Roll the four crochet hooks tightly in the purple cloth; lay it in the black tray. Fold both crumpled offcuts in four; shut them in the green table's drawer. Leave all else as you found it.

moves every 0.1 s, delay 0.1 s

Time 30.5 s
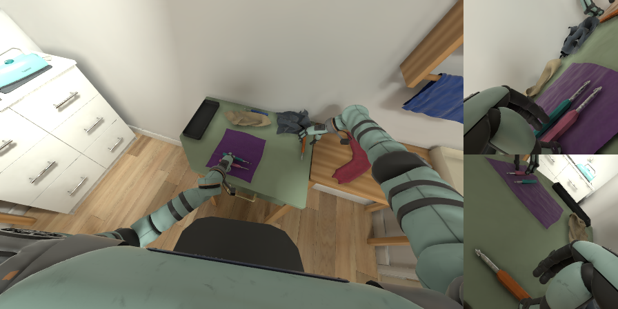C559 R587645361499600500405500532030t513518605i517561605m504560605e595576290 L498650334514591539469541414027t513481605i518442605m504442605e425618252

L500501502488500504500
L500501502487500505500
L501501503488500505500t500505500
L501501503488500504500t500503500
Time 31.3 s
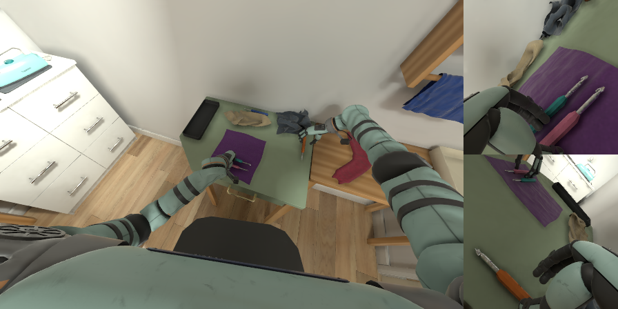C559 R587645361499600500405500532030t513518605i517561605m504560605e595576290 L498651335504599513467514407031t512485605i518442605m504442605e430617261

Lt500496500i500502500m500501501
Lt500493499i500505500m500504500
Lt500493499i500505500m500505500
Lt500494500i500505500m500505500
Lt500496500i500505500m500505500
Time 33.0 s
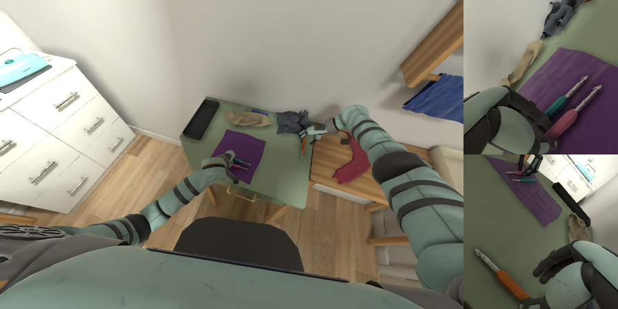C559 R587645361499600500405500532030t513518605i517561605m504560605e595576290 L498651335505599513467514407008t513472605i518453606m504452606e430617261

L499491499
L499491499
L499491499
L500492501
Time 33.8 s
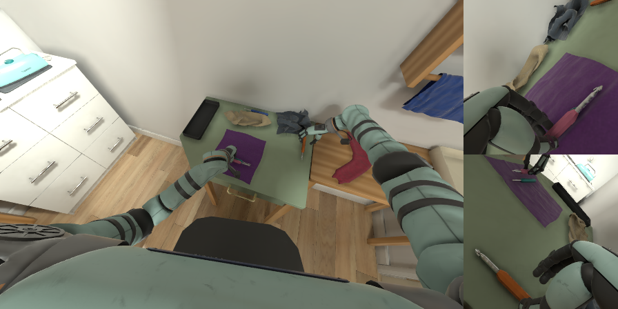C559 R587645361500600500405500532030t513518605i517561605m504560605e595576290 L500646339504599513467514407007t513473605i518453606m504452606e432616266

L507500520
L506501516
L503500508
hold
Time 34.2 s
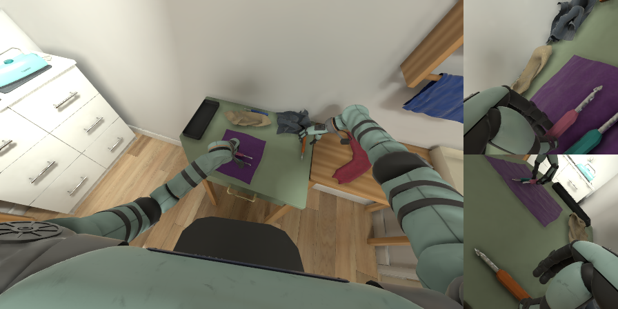C559 R587645361499600500405500532030t513518605i517561605m504560605e595576290 L503647348504599513467514407007t513473605i518453606m504452606e437613273

L499498499
hold
L499499499
L499502499500501500500
L499505498500502500500
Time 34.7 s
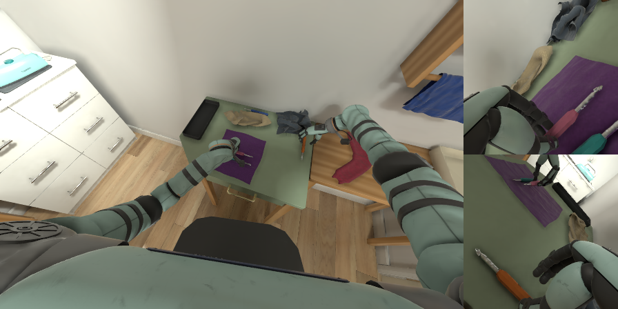C559 R587645361499600500405500532030t513518605i517561605m504560605e595576290 L503647349505599513466514407007t513473605i518453606m504452606e437613274

L499506498500503500500
L499506498
L499505499500501500500
L499503499
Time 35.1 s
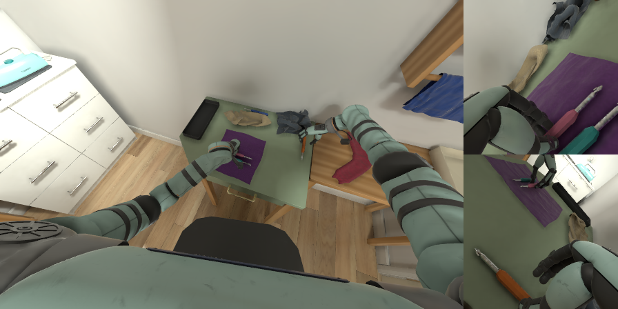C559 R587645361499600500405500532030t513518605i517561605m504560605e595576290 L503650349505599513464514408007t513473605i518453606m504452606e436613274

hold
L499499499
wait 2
Lt500499500i499498500m500498500
Lt500499500
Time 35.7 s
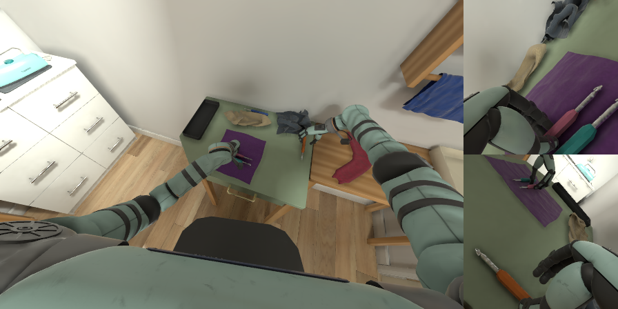C559 R587645361499600500405500532030t513518605i517561605m504560605e595576290 L503651349505599513463514408007t513473605i518453606m504452606e435613274

Lt500499500m501498500
Lt500499500i500498500m501498500
Lm500498500
Li501498500
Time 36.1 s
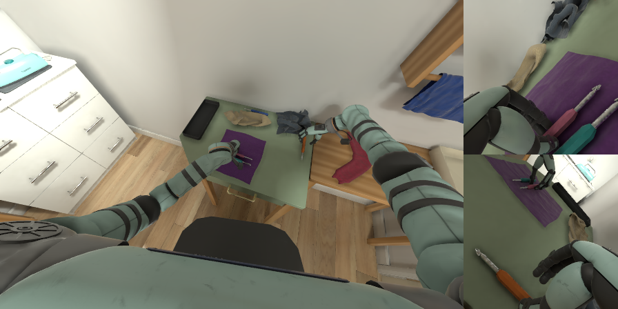C559 R587645361499600500405500532030t513518605i517561605m504560605e595576290 L503651349505599513463514408011t513473605i517450606m505450606e435613274

Li501498500m500498500
Lm500498500
Li500498500
Li500498500m500498500
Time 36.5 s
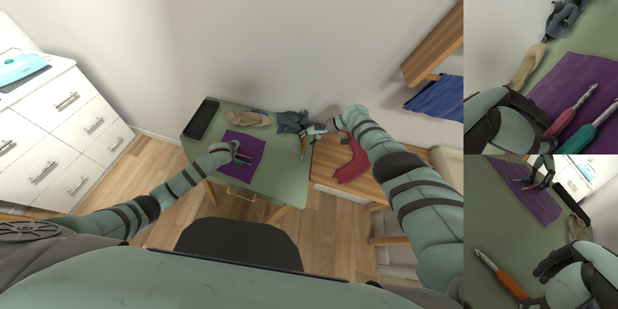C559 R587645361499600500405500532030t513518605i517561605m504560605e595576290 L503651349505599513463514408012t513472605i518448606m504447606e435613274

Li500498500m500498500
Li500497500
Li500497500m500498500
L499496499i500497501m500498500
L499493499m500498500
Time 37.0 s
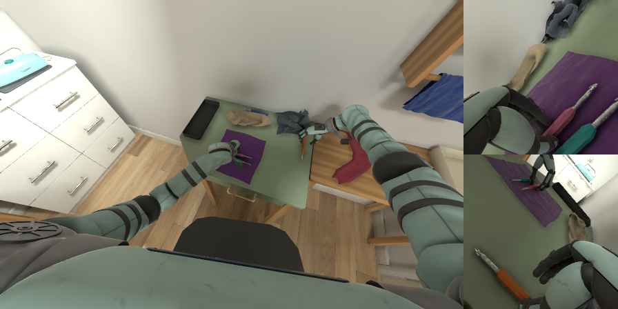C559 R587645361499600500405500532030t513518605i517561605m504560605e595576290 L503651349505599513463514408015t513472605i518444606m504445606e435613274

L499492499i500498500m500498500
L500490498i500498500m499498500e497497504
L500483499e498497505
L496477501i499498500m499498500
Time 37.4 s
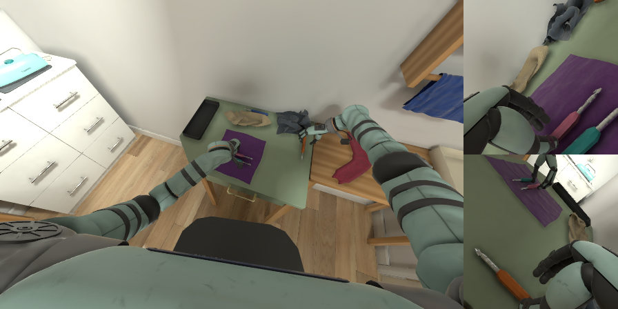C559 R587645361499600500405500532030t513518605i517561605m504560605e595576290 L503648348505599513463514408018t513472605i518442607m504442606e435613274

L482480502499500500500i499498500
L467486504498500501500
L460489505497499501500i500498500
L458490505497499501500
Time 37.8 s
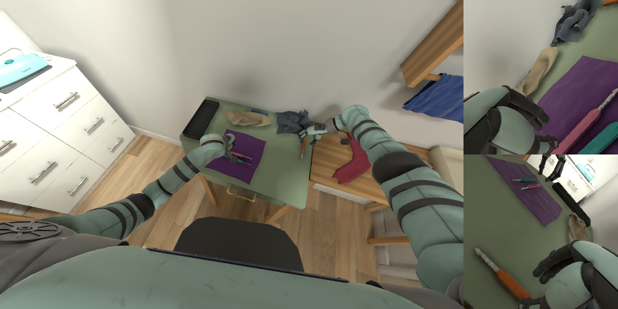C559 R587645361499600500405499532030t513518605i517561605m504560605e595576290 L496640350504599511463512408020t513472605i517439607m503440606e430612275

L458490505497499501500
L459489505497499501500
L460489505497499501500
L459489505497499502500e472487502
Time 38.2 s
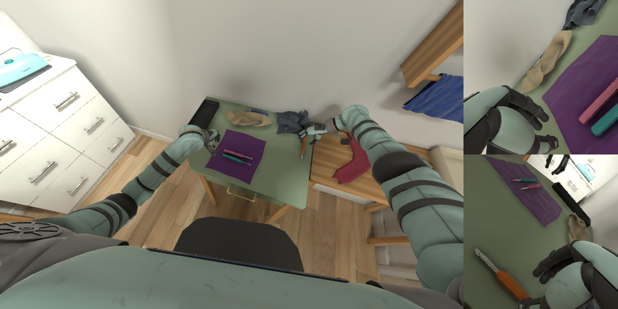C559 R587645361499600500405500532030t513518605i517561605m504560605e595576290 L478636352503600507464507407021t513472605i518438607m503440606e418609274

L459489505497499502500
L460489505497499501500
L459489504498499501500
L462490504498499501500
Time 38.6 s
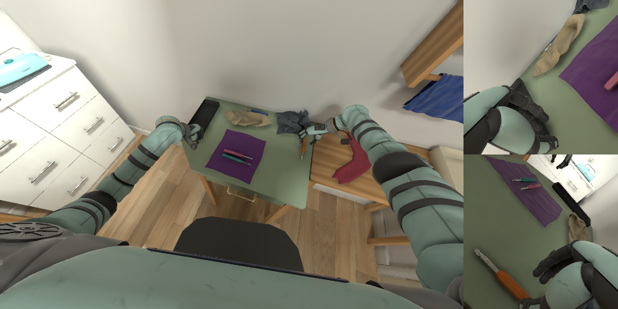C559 R587645361500600500405500532030t513518605i517561605m504560605e595576290 L460632354501600502465503406021t513472605i518438607m503440606e406603274

L477493502
L493497500499500501500
hold
hold
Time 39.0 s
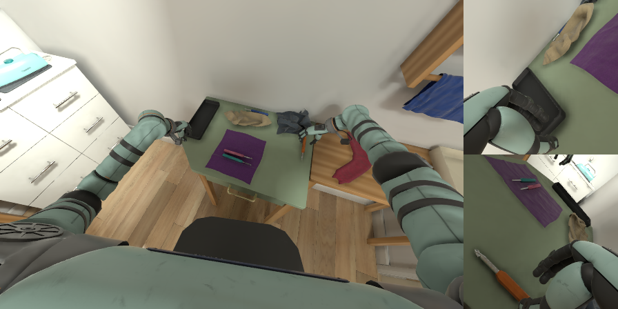C559 R587645361500600500405500532030t513518605i517561605m504560605e596576290 L450630355500600500466500406021t513472605i518438607m503440606e400599273

L500498499
L500498499
hold
hold
hold
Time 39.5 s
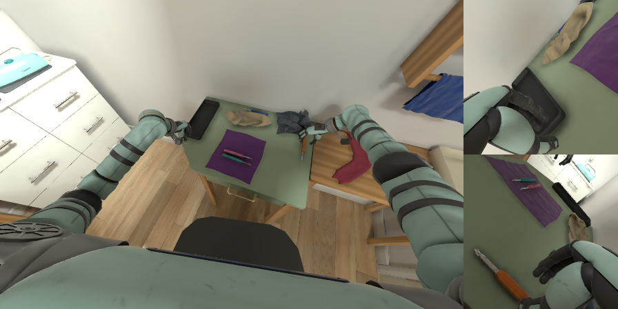C559 R587645361500600500405500532030t513518605i517561605m504560605e596576290 L450630355500600500466500406021t513472605i518438607m503440606e400599273

L501497499
R499497498e504503498
Re510507495 Le499505503
Re513510494 Le498507504
R501497499e515512495 Le497509506
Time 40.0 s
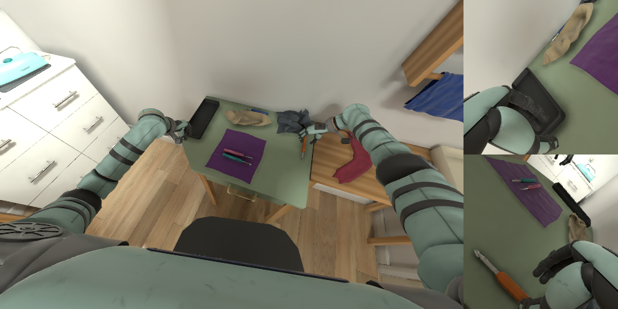C559 R587643360500600500405500532030t513518605i517561605m504560605e598576288 L450628354500600500466500406021t513472605i518438607m503440606e400598273

Re516513495 L500497499e496511507
R500497499e517514495 Le495512508
Re517514496 Le495512510
Re516515497 Le495513511
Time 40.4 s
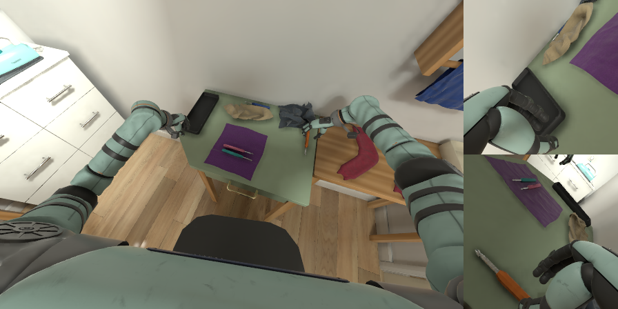C560 R587636357500600500405500532030t513518605i517561605m504560605e605575282 L449621351500600500466500406021t513472605i518438607m503440606e398596273

Re515515498 Le494513512
Re515514499 Le494513513
Re514514500 Le494512513
R500498499500500500500e512513501 Le494511513
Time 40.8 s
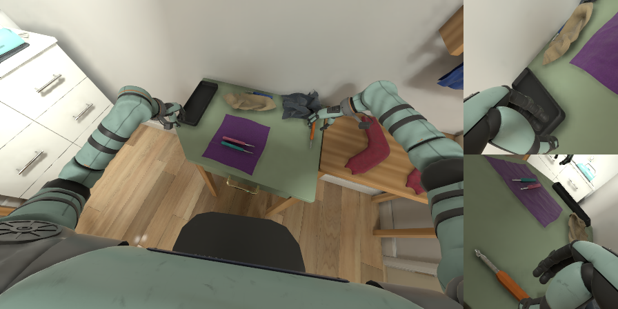C563 R586625352500600500405500532030t513518605i517561605m504560605e612571276 L449610346500600500466500406021t513472605i518438607m503440606e394591272

Re511512501 Le494510513
Re509512502 Le495509512
Re507511502 L500499499e496508511
R500499499e506509503 Le496506509
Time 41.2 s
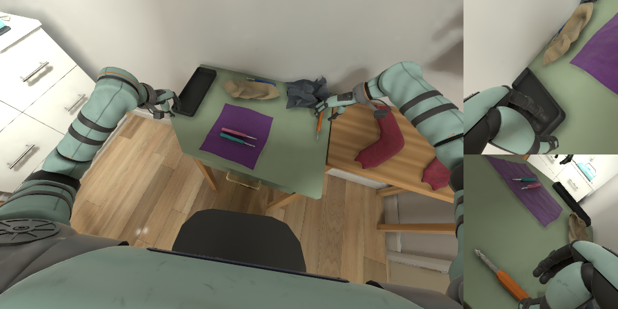C565 R585615347500600500405500531030t513518605i517561605m504560605e617566270 L448600341500600500466500406021t513472605i518438607m503440606e391585272

Re504507503 L499500499e497505507
Le499504505
R499499499
hold
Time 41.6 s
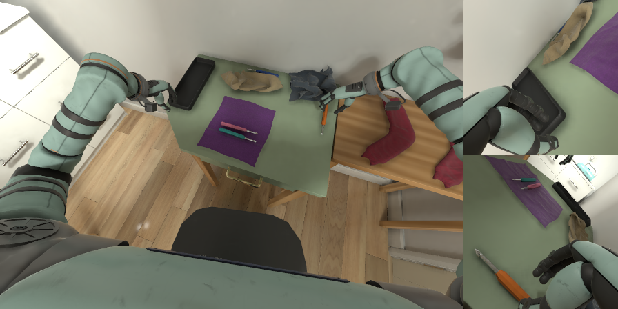C567 R585609344500600500405500531030t513518605i517561605m504560605e619562267 L447594338500600500466500406021t513472605i518438607m503440606e388581272

hold
hold
hold
R500502499 L517499509501500499500t500507500i500505499m500502500
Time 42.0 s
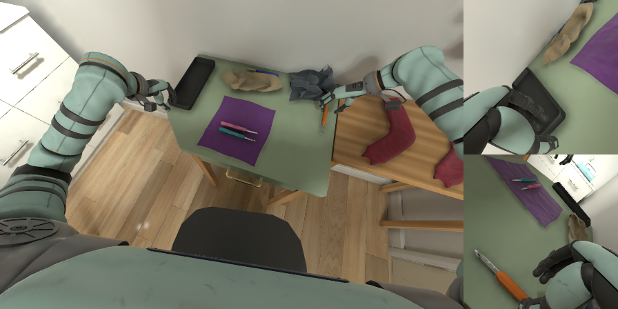C567 R585609344500600500405500531030t513518605i517561605m504560605e619563268 L447594338500600500466500406021t513472605i518438607m503440606e388581272

R500503499 L533499519503500499500
R501505500 L539499523503500499500
R501505499 L539499522503500499500e535510528
R500504499500501500500 L538499522504500499500
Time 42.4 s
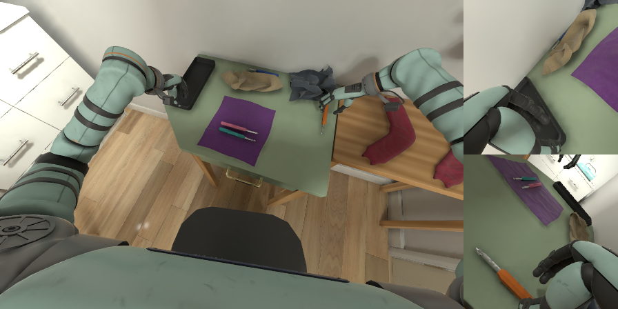C567 R585611344500600500405500531030t513518605i517561605m504560605e619563268 L459594345501600502467503406023t512478605i518442606m503442606e397583281

R500503499 L538499522504500498500
R499503499 L539498521503501498500
R499504499 L539499521503501499500
R500504499 L538499522504500499500
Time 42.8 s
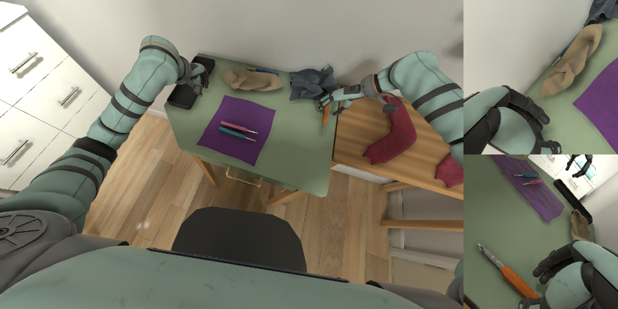C567 R585612344500600500405500532030t513518605i517561605m504560605e619564267 L475594355503600507466507406024t512479605i518443606m503442606e412585291

R501504499 L538499523504500498500
R500503499 L538499522504500498500
R499501499 L538499522504500498500
R499501499 L538499522504500499500
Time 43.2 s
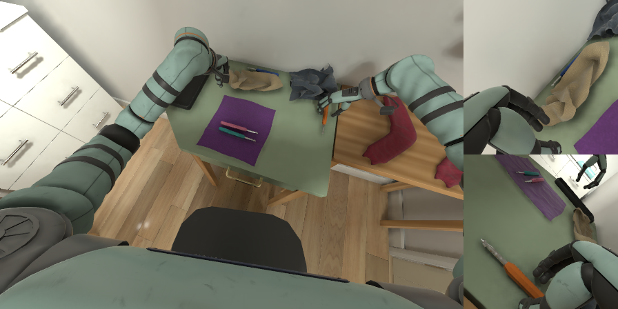C567 R585615344500600500405500532030t513518605i517561605m504560605e618565267 L492594365504599511466512407024t512479605i518443606m503442606e427583299

R499501499 L538498522504500499500
R499500499 L538498522504501498500
R499500499 L538499522504501498500
R499501499 L538499522503500498500
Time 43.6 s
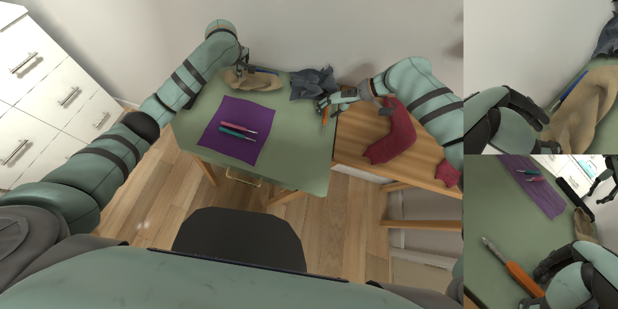C567 R585616344500600500405500532030t513518605i517561605m504560605e618566267 L509594376506599515466516407024t512479605i518443606m503442606e442578304

L535499520503500499500
R499499499 L521498512503500499500
hold
hold
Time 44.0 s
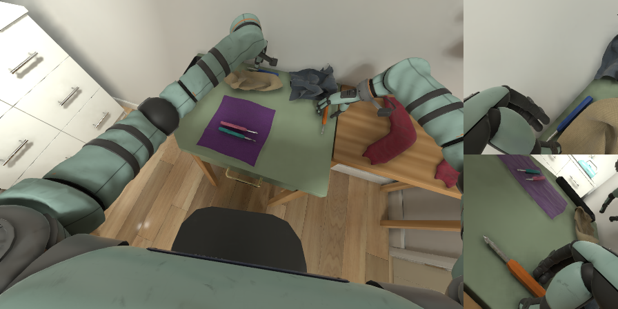C567 R585616344500600500405500532030t513518605i517561605m504560605e617566267 L522594384507598519466520408024t512479605i518443606m503442606e455570307

Ri501500500
hold
Rt500501499
Rt500506500i500495500m500495500
hold
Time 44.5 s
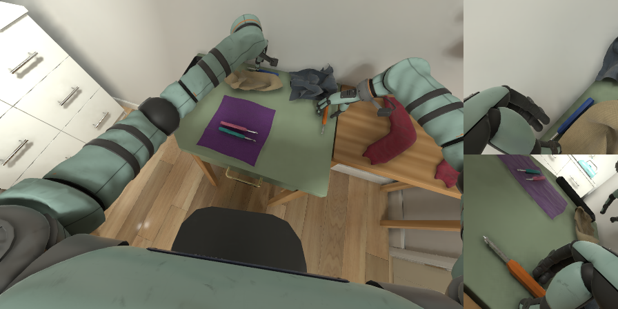C567 R585616344500600500405500532030t513518605i518561605m504560605e618566267 L523594385507598520466521408024t512479605i518443606m503442606e456570307

Ri500494500m500495500 L499498499
Rt500505500i500494500m500495500
Rt500505500i500494500m500495500
Rt500506500i500494500m500495500
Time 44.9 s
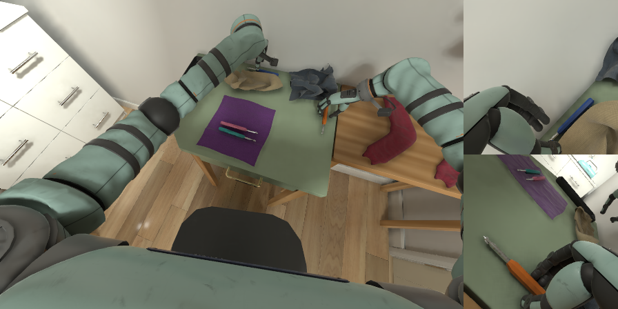C567 R585616344500600500405500532020t513522605i518555606m504555605e618566267 L523594385507598520466521408024t512479605i518443606m503442606e456570307

Rt500506500i500494500m500495500
Rt500507500i500494500m500495500
Rt500504499i500495500m500495500
Rt500506498i499497498m500499499
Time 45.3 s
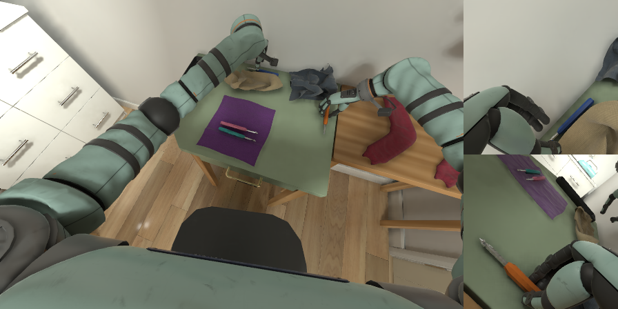C567 R585616344500600500405500532011t513526606i518549606m504549606e618566267 L523594385507598520466521408024t512479605i518443606m503442606e456570307

R499500499t501510496i499495497m500499498
Rt501511497
Ri500495498m500498499
hold
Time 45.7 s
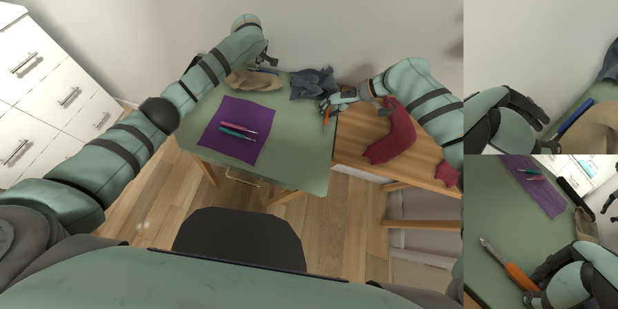C567 R585616344500600500405500532009t513527605i518548605m504549605e618566267 L523594385507598520466521408024t512479605i518443606m503442606e456570307

hold
R499495499
R499492499
R499489499
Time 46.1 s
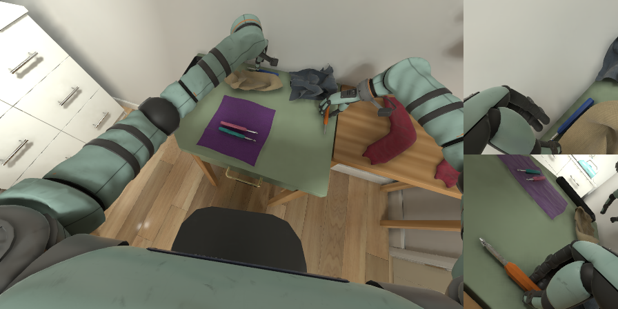C567 R585616344500600500405500532009t513527605i518548605m504549605e618566267 L523594385507598520466521408024t512479605i518443606m503442606e456570307

R498487499500502500500
R496478497500507500500
R494472495500512500500
R491477494500516500500
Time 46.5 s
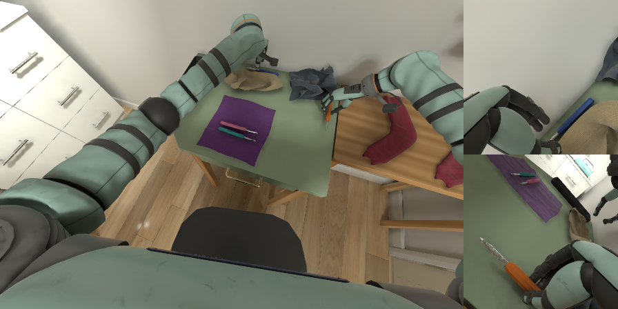C567 R584610343500600500407500537009t513527605i518548605m504549605e620563266 L523594385507598520466521408024t512479605i518443606m503442606e456570307

R488486495500517500500
R486491496500517500500
R486492496500518500500
R486491496500518500500
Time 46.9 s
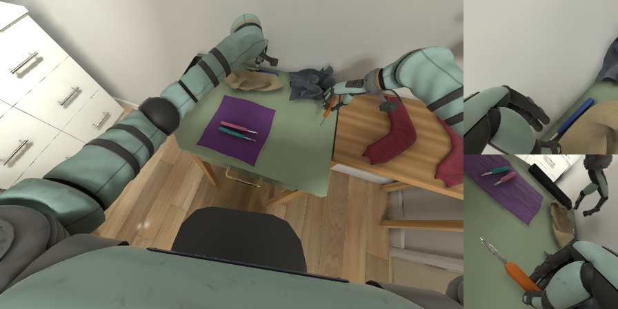C567 R580603342500600500419501559009t513527605i518548605m504549605e624558261 L523594385507598520466521408024t512479605i518443606m503442606e456570307

R486491496500517500500
R486491496501517501500
R487492496501517501500
R491495497500510500500
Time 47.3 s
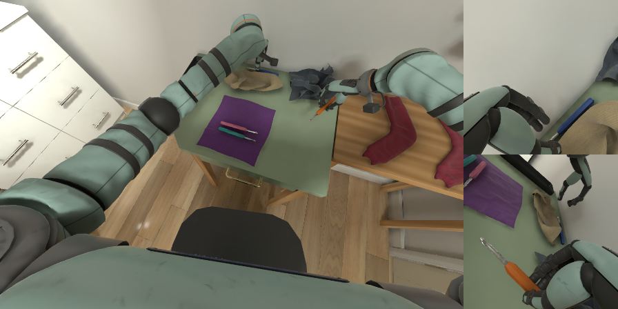C567 R574600340500600500437500578009t513527605i518548605m504549605e626555259 L523594385507598520466521408024t512479605i518443606m503442606e456570307

hold
R499498499
hold
hold
R499497499 L499497499
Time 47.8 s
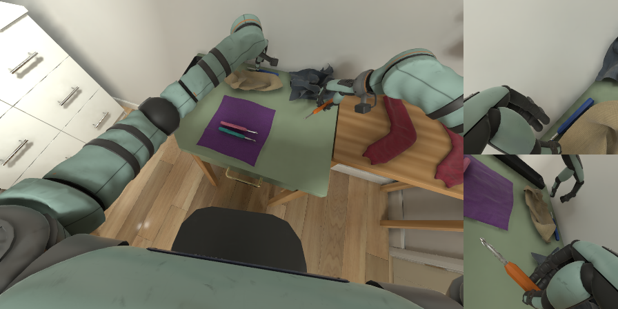C567 R572599340500600500445500583009t513527605i518548605m504549605e626554259 L523594385507598520466521408024t512479605i518443606m503442606e456570307

Re501501503 Le500502503
R499497499500501500500e502504504 Le500507506
Re503507504 L499498499e500512507
Re503507504 L499495499e500513508
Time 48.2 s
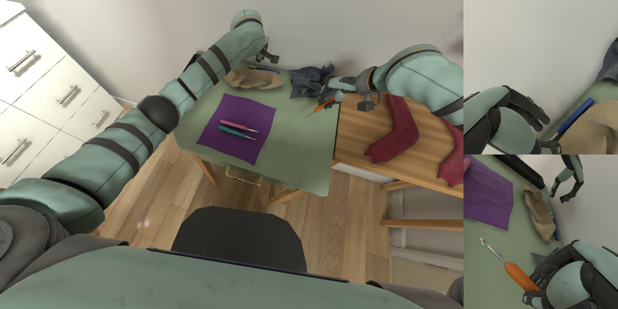C568 R572597339500600500445500584009t513527605i518548605m504549605e627552259 L522592384507598519466521408024t512479605i518443606m503442606e455570307

Re504509505 Le500516510
Re504510505 Le501518511
R499496499e504511506 Le502519512
Re504511506 Le503519512
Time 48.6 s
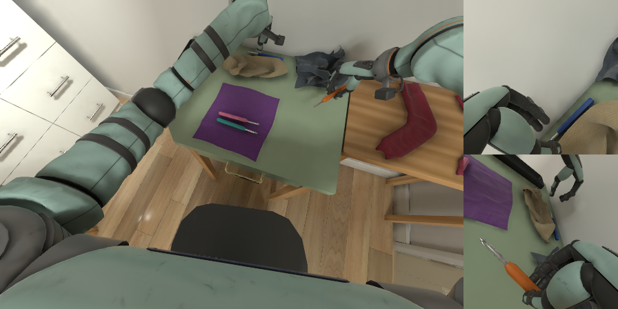C570 R571587334500600500445500584009t513527605i518548605m504549605e628546255 L522582378507598520466521408024t512479605i518443606m503442606e454568306

Re504512506 Le504519513
R499497499e503513506 Le504519513
Re503514507 Le505519513
Re503514507 L499497499e506519513
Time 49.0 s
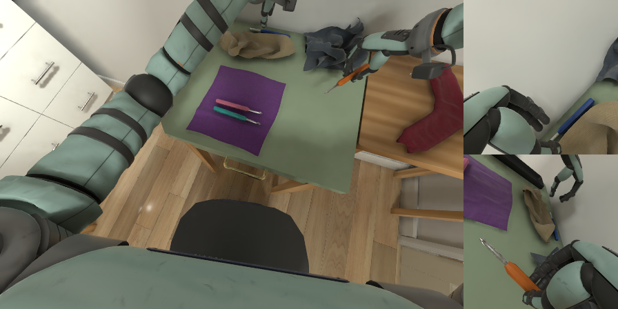C574 R571574327500600500445500584009t513527605i518548605m504549605e630538250 L521569372507598519466521408024t512479605i518443606m503442606e454564304

R499498499e502513507 Le506517512
R499499499e501512506 L499498499e505514511
Re501511506 L499499499e504511508
Re500510506 Le504509506
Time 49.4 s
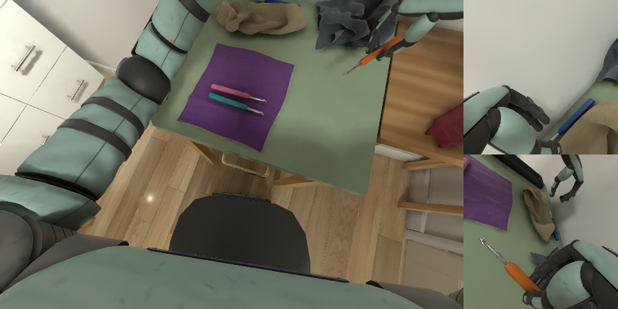C577 R570562320500600500445500583009t513527605i518548605m504549605e630530246 L520557365507598520467521408024t512479605i518443606m503442606e455559302

R499499499 L499499498
hold
hold
R499500499
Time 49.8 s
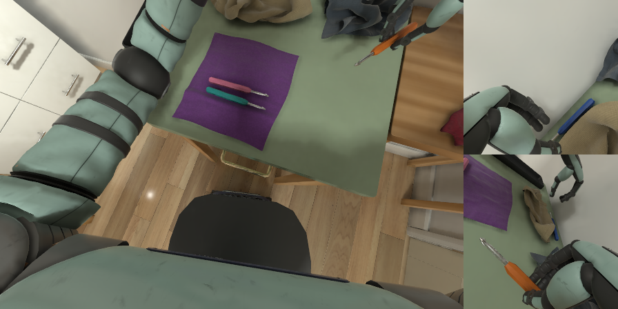C578 R569558318500600500445500583009t513527605i518548605m504549605e630528244 L519553363507598520467521408024t512479605i518443606m503442606e456558302

hold
hold
L500500501
L506503510
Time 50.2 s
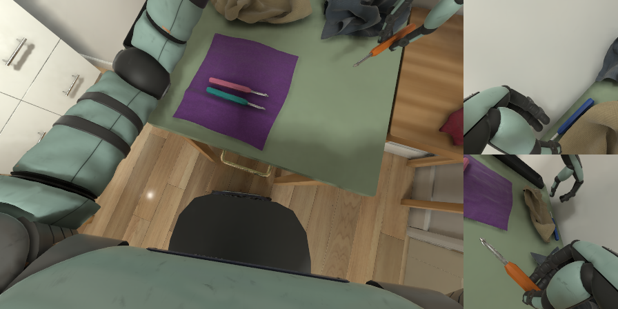C578 R569558318500600500445500583009t513527605i518548605m504549605e630528245 L519553363507598520467521408024t512479605i518443606m503442606e456558302

L513506520
L516507525
L516507524
L511509517
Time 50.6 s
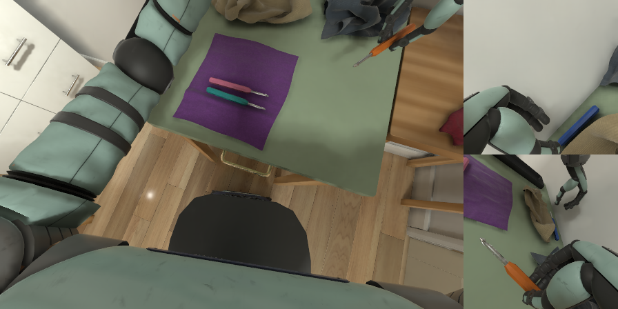C578 R569558318500600500445500583009t513527605i518548605m504549605e630528245 L524556371507598519467520408024t512479605i518443606m503442606e460553302

L505510509
L503511505
L503511504
L503511504
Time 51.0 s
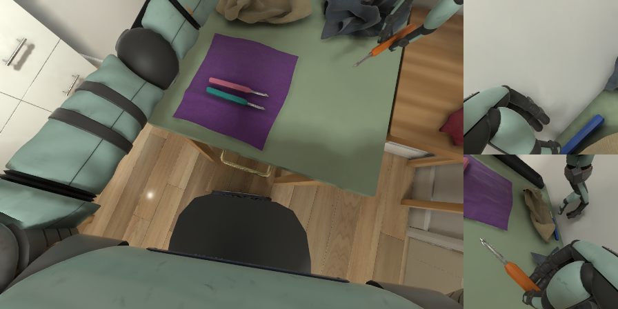C578 R569558318500600500445500583009t513527605i518548605m504549605e630528245 L528561377507598519467520408024t512479605i518443606m503442606e464550302

L503510504
L501506502
hold
hold
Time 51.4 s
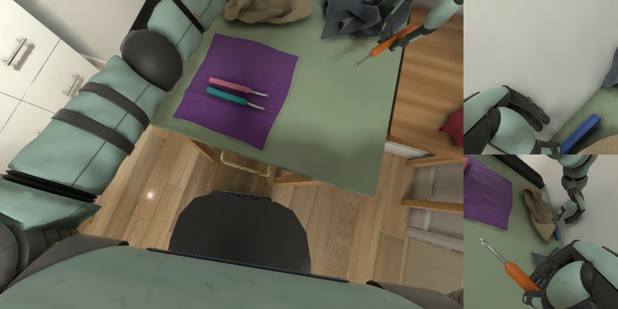C578 R569559318500600500445500583009t513527605i518548605m504549605e630528245 L529565379507598520467521408024t512479605i518443606m503442606e465550302

hold
hold
Rm500496499
L498499498
hold
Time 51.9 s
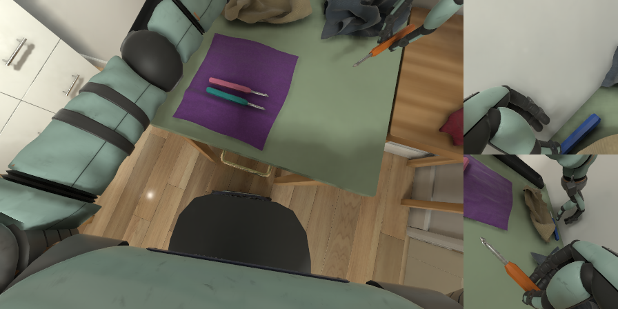C578 R569559318500600500445500583009t513527605i518548605m504549605e630528245 L529565379507598520467521408024t512479605i518443606m503442606e465551302

hold
hold
L499505499
L499512500
L498515500
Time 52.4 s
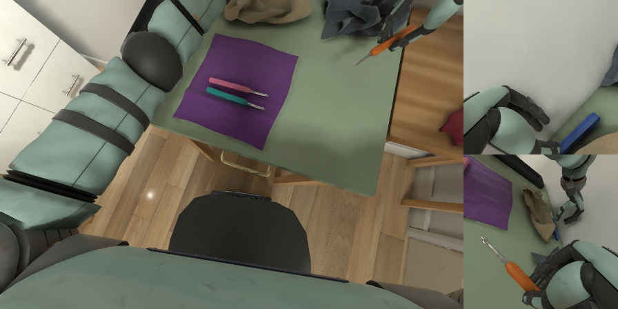C578 R569559318500600500445500583009t513527605i518548605m504549605e630528245 L529567379507598520467521408024t512479605i518443606m503442606e465551302

L498513500500501500500
L499509499
L499505499
L499503499
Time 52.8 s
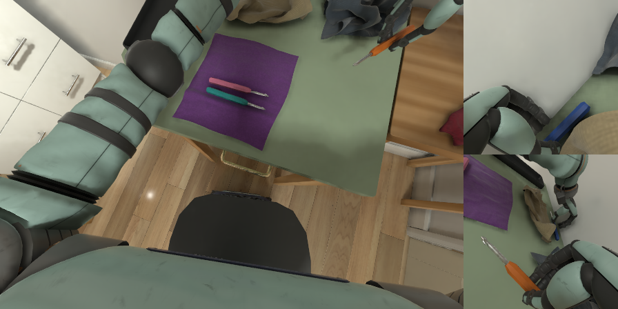C578 R569559318500600500445500583009t513527605i518548605m504549605e630528245 L529573379507598519466521408024t512479605i518443606m503442606e464554301

L499502498
hold
hold
hold
